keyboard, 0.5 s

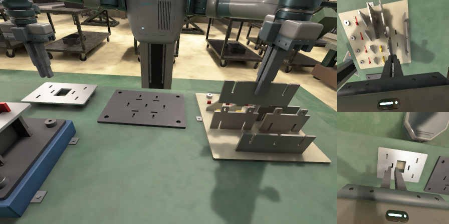R -434 266 561, 0 100 0, 100 0 0, 13. L 257 194 385, 0 100 1, 0 1 -100, 6. Camera 358, 4 60 80, 100 -6 0

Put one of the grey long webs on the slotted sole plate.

L> a106 f22 w56 i2 e1 x6
